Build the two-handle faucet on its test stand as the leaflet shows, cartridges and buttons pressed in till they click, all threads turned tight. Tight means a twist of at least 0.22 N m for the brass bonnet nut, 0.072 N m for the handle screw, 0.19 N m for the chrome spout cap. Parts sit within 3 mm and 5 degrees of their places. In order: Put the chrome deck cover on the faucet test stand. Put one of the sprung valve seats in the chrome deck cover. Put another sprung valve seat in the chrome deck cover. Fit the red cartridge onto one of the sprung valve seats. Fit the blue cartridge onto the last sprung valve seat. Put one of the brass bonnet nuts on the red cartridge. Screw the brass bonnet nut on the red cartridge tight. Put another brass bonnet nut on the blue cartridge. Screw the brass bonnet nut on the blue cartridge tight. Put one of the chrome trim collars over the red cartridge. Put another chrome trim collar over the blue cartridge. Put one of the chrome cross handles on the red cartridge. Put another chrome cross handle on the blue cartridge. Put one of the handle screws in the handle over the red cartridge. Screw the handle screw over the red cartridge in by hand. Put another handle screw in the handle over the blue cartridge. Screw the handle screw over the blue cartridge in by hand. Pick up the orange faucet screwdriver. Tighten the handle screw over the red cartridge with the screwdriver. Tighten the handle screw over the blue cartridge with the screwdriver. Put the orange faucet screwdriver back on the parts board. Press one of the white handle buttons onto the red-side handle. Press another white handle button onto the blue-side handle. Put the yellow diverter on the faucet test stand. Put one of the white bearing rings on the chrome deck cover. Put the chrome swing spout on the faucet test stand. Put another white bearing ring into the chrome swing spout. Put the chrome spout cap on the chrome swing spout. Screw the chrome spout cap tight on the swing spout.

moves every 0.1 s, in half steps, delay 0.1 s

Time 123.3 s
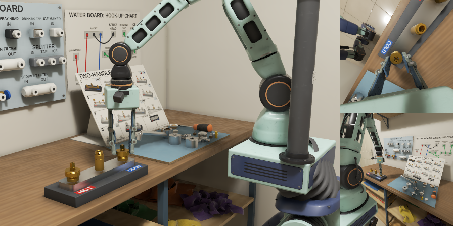C512 R460588561500600500402500482040e531465562

R500502500500610500500
R500502500500608500500
R500502500500608500500
R500502500500610498500
R498502500500610498500
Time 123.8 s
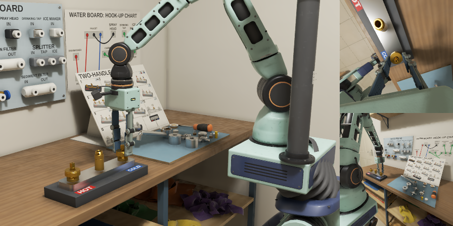C512 R461588561499600500433500575040e530465557

R498502500500608500500
R498502500500606500500e497502473
R498502500500608500500
R498502500500608500500
R498502500500608500500
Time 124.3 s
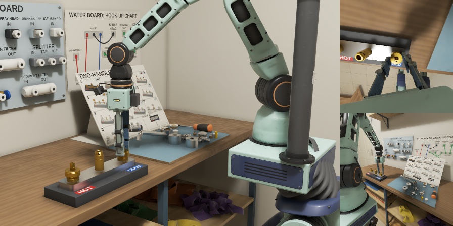C512 R461588561500600500529500596040e530465550

R498502500500608500500
R498502500500608500500
R498502502500606500500
R498502502502606500500e498506467
R500502502502610500500
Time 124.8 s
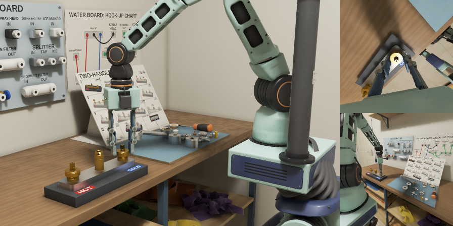C512 R460588561500600499597500526040e529466544

R500500502502608500500
R500500502500608500500
R500500502500608500500
R500500500500608498500
R500500500502600498500
